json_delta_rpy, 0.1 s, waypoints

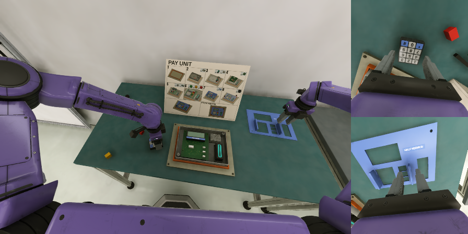R 545 -551 63, 0 0 -100, -15 -99 0, 33. L 415 109 35, 0 -1 -100, 95 31 0, 74. Base. Camera 124 3 634, 59 3 -81, 5 -100 0

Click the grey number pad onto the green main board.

{"right": {"position": {"x": -0.1, "y": 0.0, "z": 0.0}, "rotation": {"roll": 0.0, "pitch": 0.0, "yaw": -0.1}}, "left": {"position": {"x": -1.1, "y": -0.2, "z": -15.1}, "rotation": {"roll": 0.4, "pitch": -0.1, "yaw": -0.1}}}
